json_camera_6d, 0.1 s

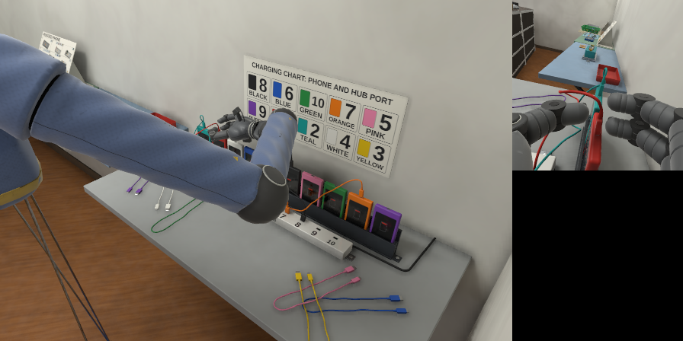R -145 -161 1392, -73 -13 67, 62 -54 57, 18, tips 0 -21 159, 15 20 160, -15 20 160. Base. Camera 1661, 1 -84 -54
{"arm": {"position": [-0.145, -0.161, 1.392], "rotation": [-0.287, -0.829, -0.479, 0.619, -0.543, 0.568], "gripper": 0.018, "thumb": [0.000, -0.021, 0.159], "index": [0.015, 0.020, 0.160], "middle": [-0.015, 0.020, 0.160]}, "base": [0.000, 0.000, 0.000]}

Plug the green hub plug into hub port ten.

{"arm": {"position": [-0.150, -0.190, 1.370], "rotation": [-0.345, -0.791, -0.506, 0.581, -0.603, 0.547], "gripper": 0.019, "thumb": [0.000, -0.021, 0.159], "index": [0.015, 0.020, 0.160], "middle": [-0.015, 0.020, 0.160]}, "base": [0.000, 0.000, 0.000]}
